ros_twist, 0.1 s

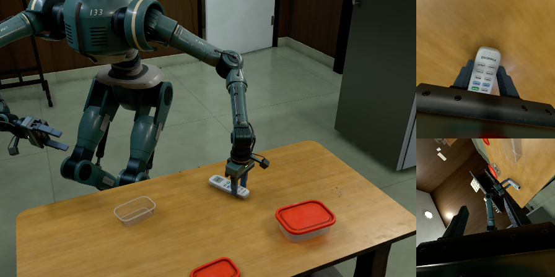R 423 74 728, -7 98 -18, -39 -19 -90, 68. L 198 611 526, -3 -4 -100, 96 -28 -2, 44. Base. Camera 1300 963 1385, -80 -34 -50, -38 92 -2

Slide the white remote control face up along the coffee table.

right_twist: {linear: {x: 0.000, y: 0.000, z: 0.000}, angular: {x: 0.00, y: 0.00, z: 0.00}}
right_gripper: {position: 0.068}
left_twist: {linear: {x: 0.005, y: -0.009, z: 0.095}, angular: {x: -0.06, y: 0.08, z: -0.01}}
left_gripper: {position: 0.033}
cmd_vel: {linear: {x: 0.000, y: 0.000}, angular: {z: 0.00}}
